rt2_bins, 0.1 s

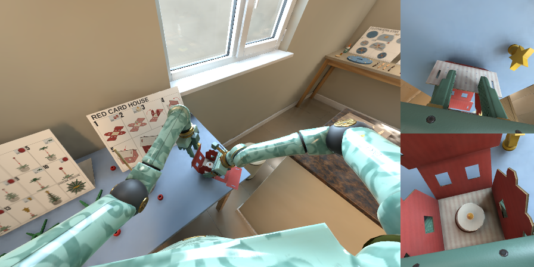R 430 -101 16, 29 50 -82, 86 -50 -1, 92. L 470 -32 105, -12 -21 -97, 87 -50 0, 36. Base. Camera 120 -11 626, 66 -9 -75, -14 -99 0

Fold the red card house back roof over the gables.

0 128 128 128 128 128 128 40 125 121 128 123 131 128 172 128 128 128
